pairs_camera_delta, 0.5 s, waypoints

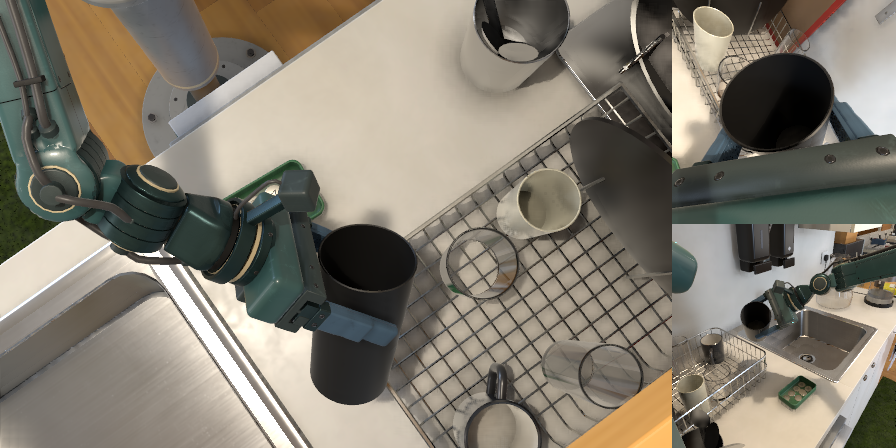R 29 61 678, 80 33 49, 18 66 -73, 84. Camera 1826, 0 -11 -99

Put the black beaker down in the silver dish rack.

position x=+37 y=+16 z=-10 rotation rx=+25.2 ry=+7.5 rz=+6.8 grip=-10
